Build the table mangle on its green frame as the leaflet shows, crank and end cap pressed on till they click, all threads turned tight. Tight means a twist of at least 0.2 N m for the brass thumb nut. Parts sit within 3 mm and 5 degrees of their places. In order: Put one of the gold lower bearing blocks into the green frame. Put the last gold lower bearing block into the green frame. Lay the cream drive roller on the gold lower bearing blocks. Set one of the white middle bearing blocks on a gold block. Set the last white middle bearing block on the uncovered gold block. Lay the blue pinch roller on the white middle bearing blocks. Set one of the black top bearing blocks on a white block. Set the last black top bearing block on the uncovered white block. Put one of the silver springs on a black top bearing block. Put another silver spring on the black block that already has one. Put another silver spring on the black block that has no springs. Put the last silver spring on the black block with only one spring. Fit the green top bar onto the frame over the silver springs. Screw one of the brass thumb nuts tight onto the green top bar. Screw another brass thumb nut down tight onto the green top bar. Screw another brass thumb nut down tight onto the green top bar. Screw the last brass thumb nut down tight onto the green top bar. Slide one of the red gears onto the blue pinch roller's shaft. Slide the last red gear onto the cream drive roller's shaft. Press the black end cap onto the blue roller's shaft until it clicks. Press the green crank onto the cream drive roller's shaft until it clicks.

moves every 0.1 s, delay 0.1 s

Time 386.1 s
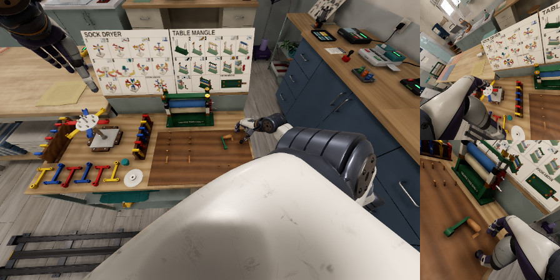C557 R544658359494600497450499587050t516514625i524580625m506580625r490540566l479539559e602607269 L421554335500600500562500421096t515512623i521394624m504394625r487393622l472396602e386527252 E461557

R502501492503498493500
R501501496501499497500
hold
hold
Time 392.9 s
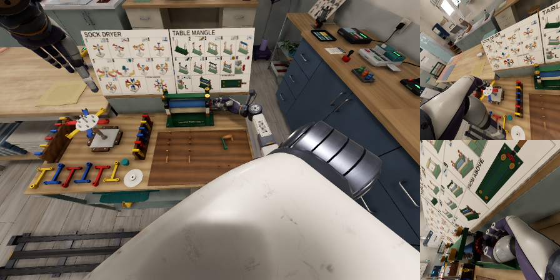C557 R509639402400498497496534594010t515535624i524560625m506560625r490543556l478542551e564627299 L421554335500600500562500421096t515512623i521394624m504394625r487393622l472396602e386527252 E461557

hold
R498500500
R495500499
R493500499
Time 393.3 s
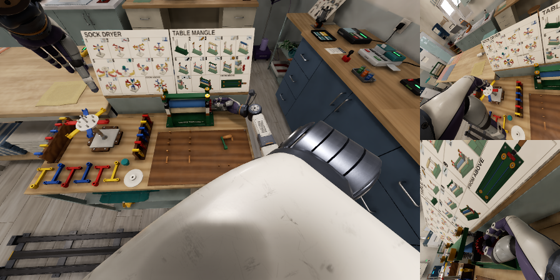C557 R509639402400498497496534594010t515535624i524560625m506560625r490543556l478542551e564627299 L421554335500600500562500421096t515512623i521394624m504394625r487393622l472396602e386527252 E461557

R493500500
R493500500
R492500499
R492500499
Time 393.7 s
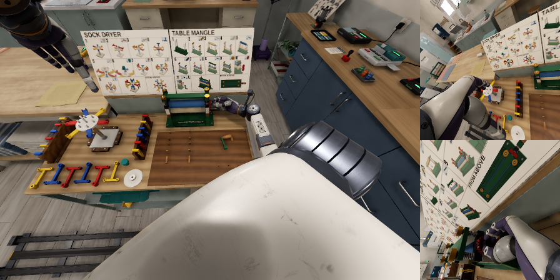C557 R507639402400498497496534594010t515534624i524559625m506559624r490543555l478542551e562627299 L421553335500600500562500421096t515512623i521394624m504394625r487393622l472396602e385527252 E461557

hold
hold
R497500499
R501500499
R504500499
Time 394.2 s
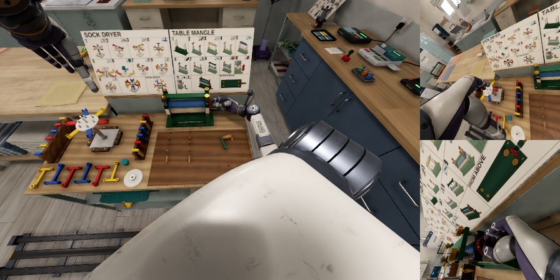C557 R507639402400498497496534594010t515534624i524559625m506559624r490543556l478542551e563627299 L421553335500600500562500421096t515512623i521394624m504394625r487393622l472396602e385527252 E461557

R506500499
R506500500
hold
hold
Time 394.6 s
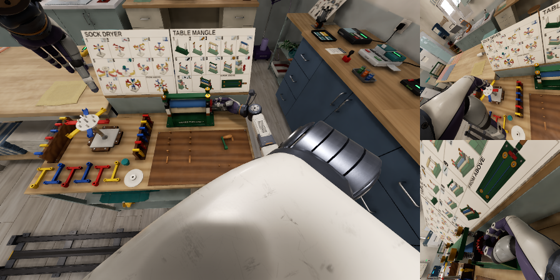C557 R509639402400498496496534594010t515534624i524559625m506560625r490543556l478542551e564627298 L421554335500600500562500421096t515512623i521394624m504394625r487393622l472396602e386527252 E461557

hold
R500500500
R498500499
hold
hold
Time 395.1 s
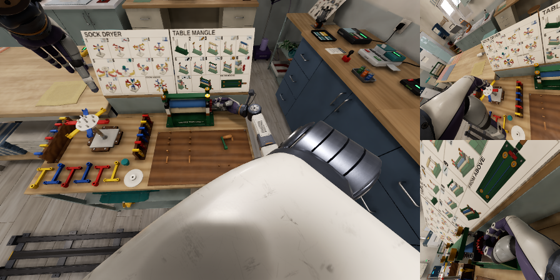C557 R508639402400498497496534594010t515534624i524559625m506560625r490543556l478542551e564627298 L421554335500600500562500421096t515512623i521394624m504394625r487393622l472396602e386527252 E461557

Ri497488496
hold
Rt500513496i498491497m500494498
Rt500505499i500497499m500498499
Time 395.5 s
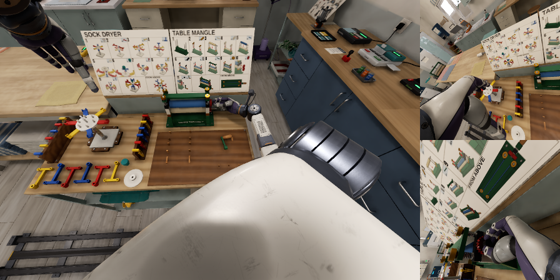C557 R508639402400498497496534594010t515534624i524559625m506560624r490543556l478542551e564627298 L421554335500600500562500421096t515512623i521394624m504394625r487393622l472396602e386527252 E461557

Rt500499500i501501500m500501500
Rt500497500i500503500m500503500
Rt500495500i500505500m500505500
R499500500t500490500i500509500m500510500r500498504l500498504
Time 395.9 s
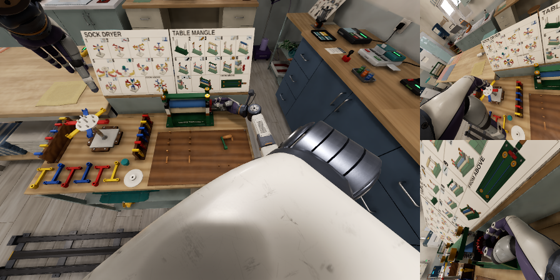C557 R508639402400498497496534594016t515531624i525563625m506563625r490543556l478542551e564627298 L421554335500600500562500421096t515512623i521394624m504394625r487393622l472396602e386527252 E461557

Rt500492500i499509499r500499503l500499503
Rt500495500i499505500m500505500r500498507l501498506
Rr500499504l500500504
hold
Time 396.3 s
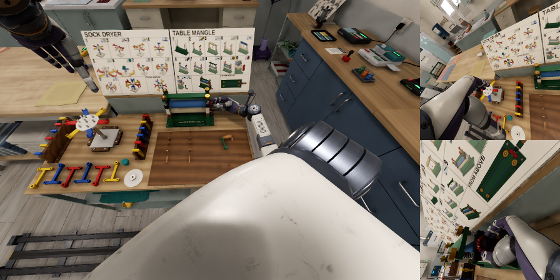C557 R508639402400498496496534594032t515524624i524571625m506571625r490540562l479540556e564627298 L421554335500600500562500421096t515512623i521394624m504394625r487393622l472396602e386527252 E461557

R502500500i500499500r500500502l500500502
R513500500r500500502
R524501500501500499500
R526503495503498494500r500500502l500500501
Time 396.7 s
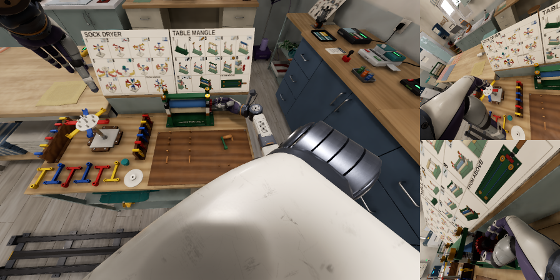C557 R513639402400499497496534594032t515524624i524570625m506571625r490540564l478540558e566626298 L421554335500600500562500421096t515512623i521394624m504394625r487393622l472396602e386527252 E461557

R522505488505496489500r500500502
R515506484506495486500
R508508482507494485500l501499501
R505508482507494484500
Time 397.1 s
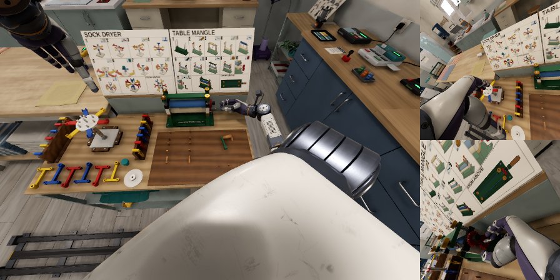C557 R519642397401515492496528596032t515524624i524570625m506571625r490540566l478540559e572625296 L421554335500600500562500421096t515512623i521394624m504394625r487393622l472396602e385527252 E461557

R505508482507494484500
R505508483507494484500
R505508483507494484500
R504508482508494484500
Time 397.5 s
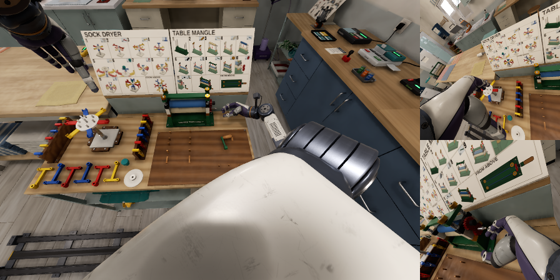C557 R522646389409539486493519598032t515524624i524570625m506571625r490540566l479539560e579623291 L421554335500600500562500421096t515512623i521394624m504394625r487393622l472396602e386527252 E461557

R503508481507494485500
R504508482507494485500
R504508482507494484500
R504508482507495484500
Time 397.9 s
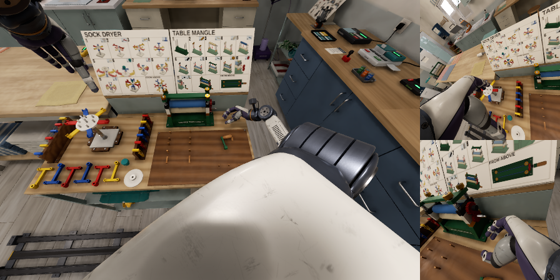C557 R524650381422560484488511599032t515524624i524570625m506571625r490540566l479539560e586620286 L421554335500600500562500421096t515512623i521394624m504394625r487393622l472396602e386527252 E461557

R503508481507495485500
R503508481507494485500
R504509481507494484500
R504509482507494484500
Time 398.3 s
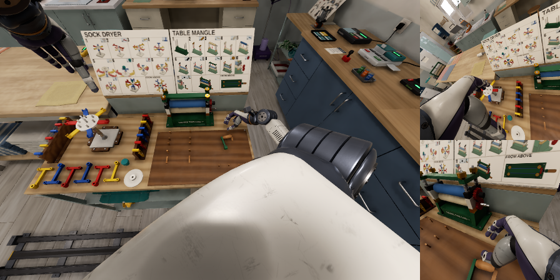C557 R526655372442580486482504598032t515524624i524570625m506571625r490540566l479539560e592616280 L421554335500600500562500421096t515512623i521394624m504394625r487393622l472396602e386527252 E461557

R503509482507494485500
R502507486505495488500
R501504490503497492500
R501502495502499496500
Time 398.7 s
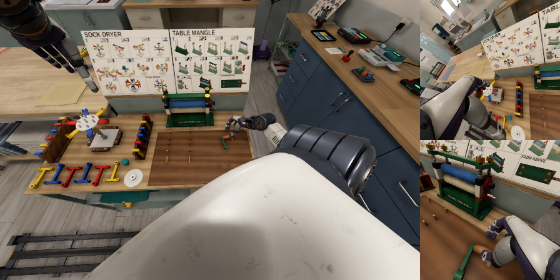C557 R528658367457589489476501597032t515524624i524570625m506571625r490540566l479539560e594615277 L421554335500600500562500421096t515512623i521394624m504394625r487393622l472396602e386527253 E461557

hold
R500501500
hold
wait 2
R500511500t500498500i500502500m500501500
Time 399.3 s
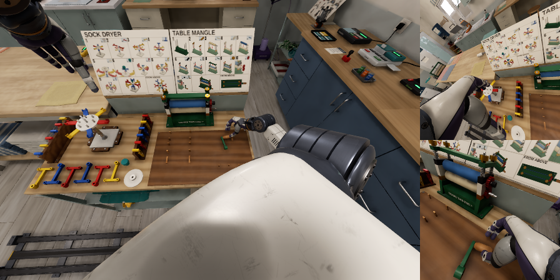C557 R528659366459591490475500597032t515524624i524570625m506571625r490540566l479539560e594615275 L421554335500600500562500421096t515512623i521394624m504394625r487393622l472396602e386527252 E461557

R500521500500499499500
R500525500
R500521500
R501513500
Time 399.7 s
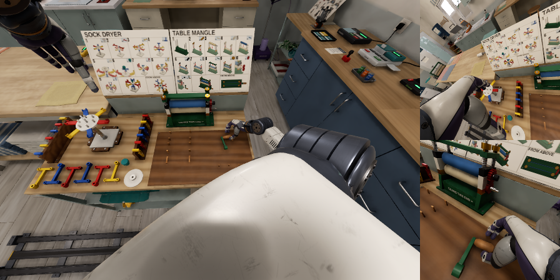C557 R528666366460591489474500597035t515522624i524572625m506571625r490540566l479539560e593616275 L421554335500600500562500421096t515512623i521394624m504394625r487393622l472396602e386527252 E461557

hold
Rm500501501
hold
R500502500t500505500i500495500m500497501
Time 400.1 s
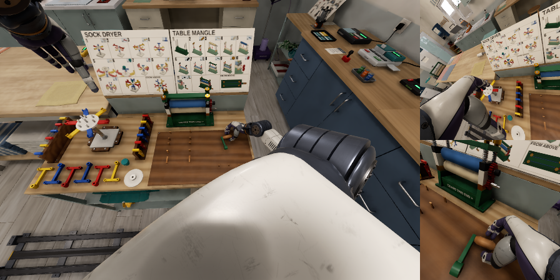C557 R528669366459591490474499597035t515522624i524572625m507571624r490540566l479539560e592617275 L421554336500600500562500421096t515512623i521394624m504394625r487393622l472396602e386527253 E461557

hold
Rm500496501
Rt500504500i500495500m500496500
Rt500504500i500495500m500495500
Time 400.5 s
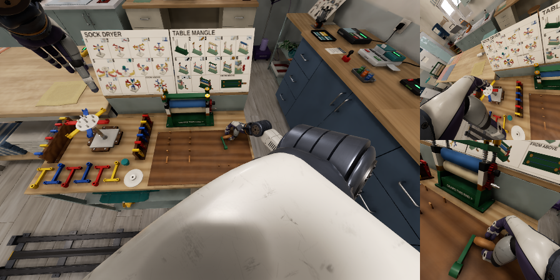C557 R528668366459591490474499597027t515526624i524567625m507569625r490540566l479539560e592617275 L421554335500600500562500421096t515512623i521394624m504394625r487393622l472396602e386527252 E461557

Ri500495500m499495500
Rt500504500i500495500m499495500
Rt500499500i500499500m499495500
hold
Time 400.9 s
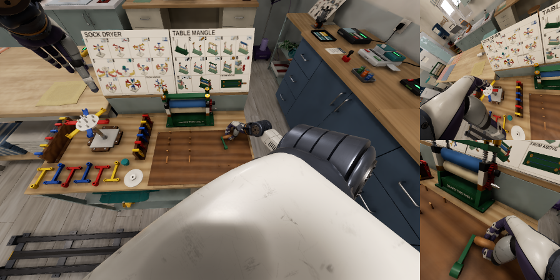C557 R528668366459591490474499597019t515529625i524562626m506564625r490540566l479539560e592617275 L421554335500600500562500421096t515512623i521394624m504394625r487393622l472396602e386527253 E461557

Ri500501500m500496501
Rm500495500
Rt500502500i500499500m500501500
Rt501509498i499495498m500497498r500500499l500500499
Rt501517495i498491497m499494497r500500497l500500497
R500500499t502520494i498490497m499491497
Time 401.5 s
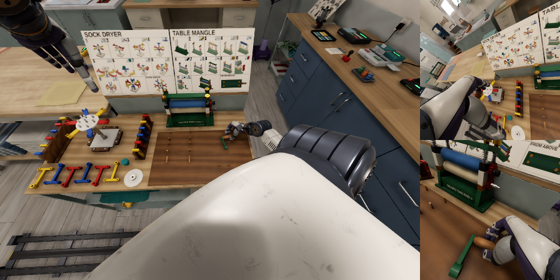C557 R528668366459591490474499597019t515528624i524562625m507563625r490540566l479539560e592617275 L421554335500600500562500421096t515512623i521394624m504394625r487393622l472396602e386527253 E461557

R500489499499500498500m499491497r500500497l501500497
R499478499501500495500i499490497r500500497l501501497
R497477500503499490500t502516495i499491497m500492497
R496483499504498485500t501515496i499492498m500493498r500500497l500500498
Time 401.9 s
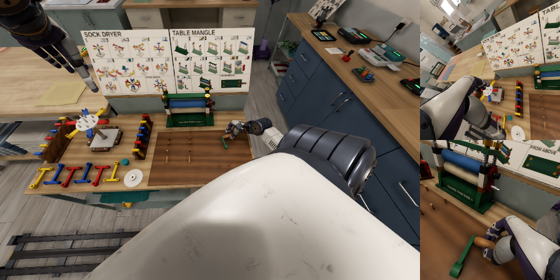C557 R528664366462592490474500597016t515530624i523561625m506562625r491540562l479539556e593616275 L421554335500600500562500421096t515512623i521394624m504394625r487393622l472396602e386527252 E461557

R495487499505498482500t502517495i499492497m500493497r500500497l500500498
R495490499506498481500t502519494i498491497m499491497l500500498
R495490500506498482500m499491496r499501498l500501498
R495490500506498482500r499501498
